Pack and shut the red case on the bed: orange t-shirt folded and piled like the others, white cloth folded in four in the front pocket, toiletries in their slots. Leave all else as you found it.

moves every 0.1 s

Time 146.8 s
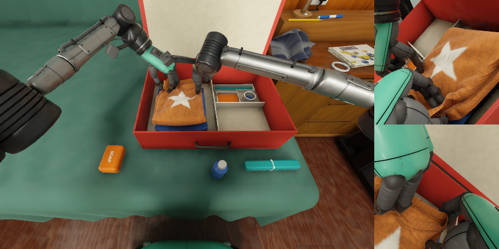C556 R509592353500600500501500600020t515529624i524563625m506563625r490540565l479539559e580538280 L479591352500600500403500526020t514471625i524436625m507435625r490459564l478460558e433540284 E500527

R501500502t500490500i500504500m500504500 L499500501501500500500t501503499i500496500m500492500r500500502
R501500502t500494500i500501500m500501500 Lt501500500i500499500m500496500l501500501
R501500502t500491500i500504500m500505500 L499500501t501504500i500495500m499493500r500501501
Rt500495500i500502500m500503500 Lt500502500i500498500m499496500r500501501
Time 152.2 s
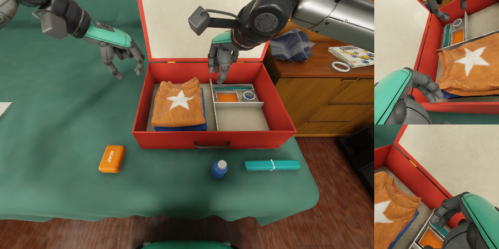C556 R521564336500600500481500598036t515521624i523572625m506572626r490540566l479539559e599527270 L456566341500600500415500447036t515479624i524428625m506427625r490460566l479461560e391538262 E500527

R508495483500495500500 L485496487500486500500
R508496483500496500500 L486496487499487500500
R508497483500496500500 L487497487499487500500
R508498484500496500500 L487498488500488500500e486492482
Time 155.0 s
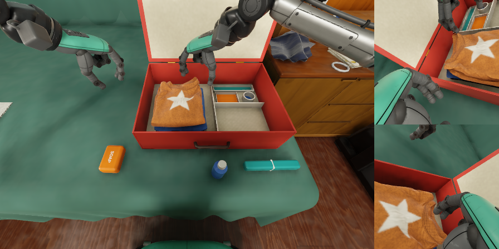C556 R506570342500600500416500554074t515502624i524591625m506592626r490540566l479539559e591532275 L446565332500600500436500424036t515479624i524428625m506427625r490460566l479461560e380534248 E500527

R486508513500484500500
R485510514500482500500
R484511514501481500500
R484511514501481500500
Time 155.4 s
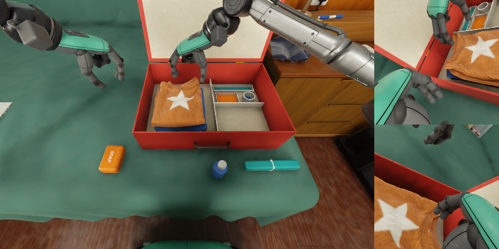C556 R499574348500600500404500530074t515502624i524591625m506592626r490540566l479539559e580535280 L446565332500600500436500424036t515479624i524428625m506427625r490460566l479461560e380534248 E500527

R486512513501483500500
R487511511500485500500
R490512509500488500500
R492511507501492500500
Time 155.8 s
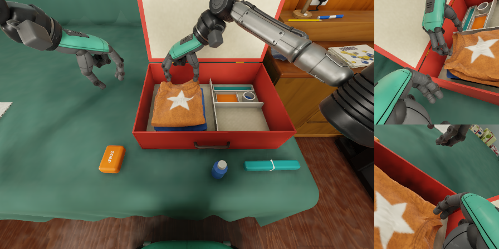C556 R494580353500600500400500510074t515502624i524591625m506592626r490540566l479539559e565536284 L446565332500600500436500424036t515479624i524428625m506427625r490460566l479461560e380534248 E500527

R496511505501496500500
R498510503
R499510502
R499509502
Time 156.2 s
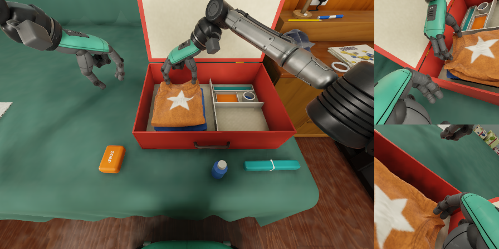C556 R493584354500600500400500508074t515502624i524591625m506592626r490540566l479539559e561538284 L446565332500600500436500424036t515479624i524428625m506427625r490460566l479461560e380534248 E500527

R499509502
R500509501e499500501
R500508500
R501506500
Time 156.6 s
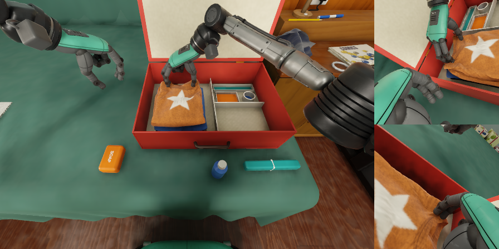C556 R493587354500600500400500508074t515502624i524591625m506592626r490540566l479539559e560538284 L446565332500600500436500424036t515479624i524428625m506427625r490460566l479461560e380534248 E500527

R500504500
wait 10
R500500500t500499500i500501500m500501500
hold
R500501501t500497500i500503500m500502500
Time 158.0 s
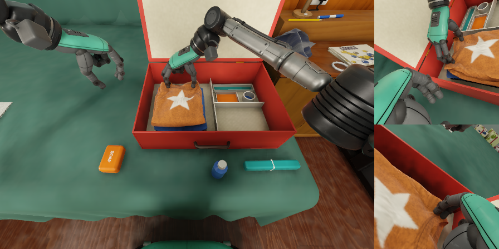C556 R493588355500600500400500508075t515502624i524592625m506592626r490540566l479539559e560539284 L446565332500600500436500424036t515479624i524428625m506427625r490460566l479461560e380534248 E500527

R500501502i500502500m500502500
R500501502t500497500i500503500m500504500
R499501502m500503500
R499501502t500496500i500504500m500504500
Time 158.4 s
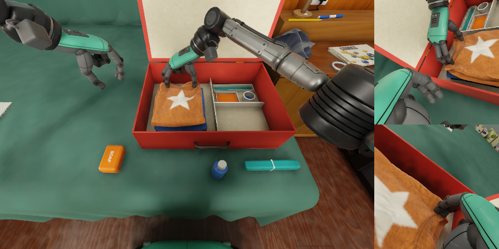C556 R493589356500600500400500508082t515498624i524595626m506596626r490540566l479539559e558539284 L446565332500600500436500424036t515479624i524428625m506427625r490460566l479461560e380534248 E500527

R499501502500499500500
R501501503t500495500i500504500m500503500
R500501503t500496500
R500501502t500495499i500503500m500503500
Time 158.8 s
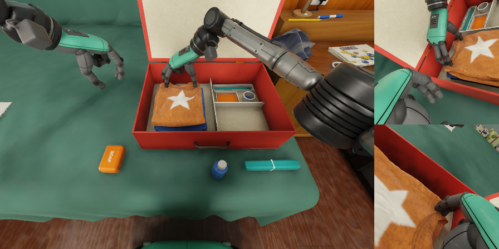C556 R493590357500600500400500507092t515493624i524600626m507599626r490540566l479539559e555538285 L446565332500600500436500424036t515479624i524428625m506427625r490460566l479461560e380534248 E500527

R500502502
R500502502t500495498i500504499m500504499
R499501502m500503500
R500501502t500496499i500504499m500504500
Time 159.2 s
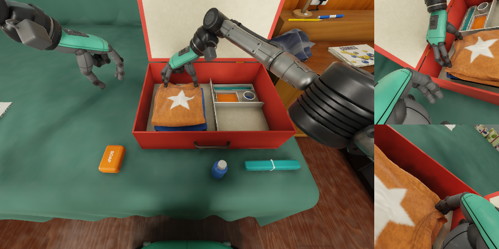C556 R493590358500600500400500507096t515488623i524604625m507603625r490540566l479539559e553538285 L446565332500600500436500424036t515479624i524428625m506427625r490460566l479461560e380534248 E500527

R500501502t500497499i500503499
R500501502
Rt500500499
Rt500502500
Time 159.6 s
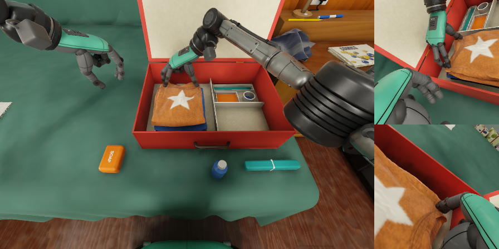C556 R493591358500600500400500507096t515485622i524605625m507605625r490540566l479539559e551538285 L446565332500600500436500424036t515479624i524428625m506427625r490460566l479461560e380534248 E500527

hold
Rt500502501
Rt499502501i499502499
R500499500t499502501
R500495500i500503499
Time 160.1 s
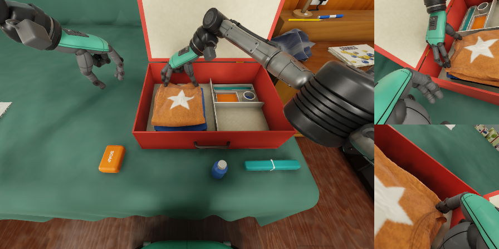C556 R493591359500600500400500507096t515488623i523603625m507605625r490540566l479539559e551538285 L446565332500600500436500424036t515479624i524428625m506427625r490460566l479461560e380534248 E500527

R500491500t500502501
R501488500t500501501i501502499
R501487499
R501485499500501500500t500499500i500499501
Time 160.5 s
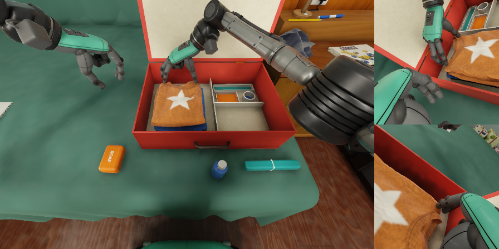C556 R493586358500600500400500507096t515490624i524606624m507606625r490540566l479539559e553536285 L446565332500600500436500424036t515479624i524428625m506427625r490460566l479461560e380534248 E500527

R502483498500503500500
R505480495500506500500
R509478490500510500500
R512476484499514500500
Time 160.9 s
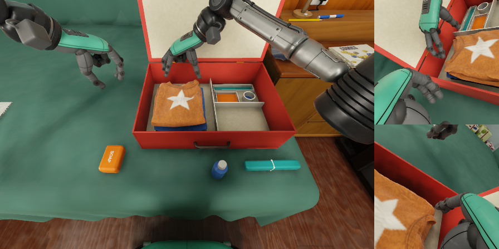C556 R496577356500600500402500518096t515489623i523603625m507606625r490540566l479539559e562535285 L446565332500600500436500424036t515479624i524428625m506427625r490460566l479461560e380534248 E500527

R515477479499517500500e550493491
R516479476500519501500
R516483475500519501500
R515487475499518500500
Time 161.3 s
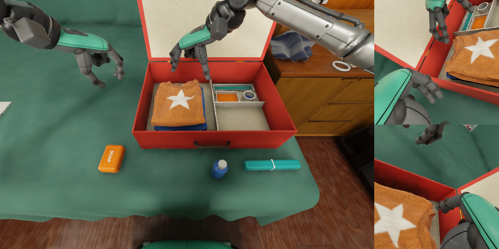C556 R502569346500600501410500544096t515489623i523603625m507606625r490540566l479539559e583532280 L446565332500600500436500424036t515479624i524428625m506427625r490460566l479461560e380534248 E500527

R515490475499517500500
R516492475499517500500
R517493475499516500500
R517494474500516500500
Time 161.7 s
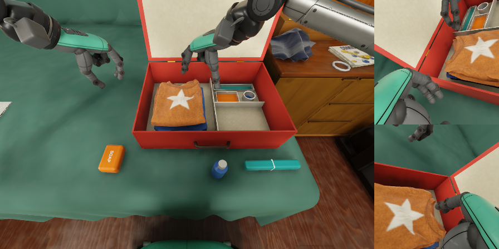C556 R509566335500600500423500564096t515489623i523603625m507606625r490540566l479539559e595530273 L446565332500600500436500424036t515479624i524428625m506427625r490460566l479461560e380534248 E500527

R517494474500515500500e524492482
R517496475499514500500e521492483
R516497477499514500500
R515499478499513500500
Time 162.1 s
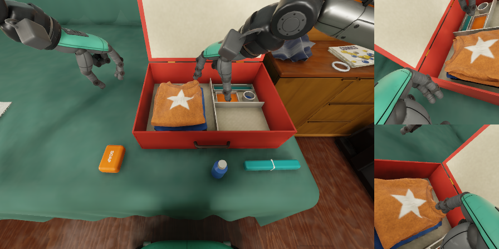C556 R516565325500600500439499579096t515489623i523603625m507606625r490540566l479539559e605527266 L446565332500600500436500424036t515479624i524428625m506427625r490460566l479461560e380534248 E500527

R512498483500510500500
R507499490
hold
hold
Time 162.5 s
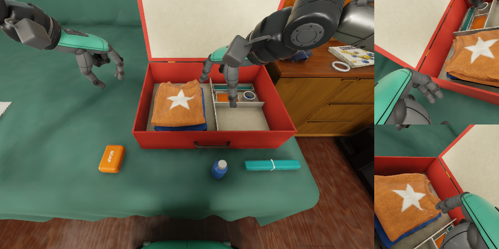C556 R519565322500600501444499583096t515489623i523603625m507606625r490540566l479539559e608527262 L446565332500600500436500424036t515479624i524428625m506427625r490460566l479461560e380534248 E500527

R499500500499500500500
B500501500
R500499500 B500506500
B499515500
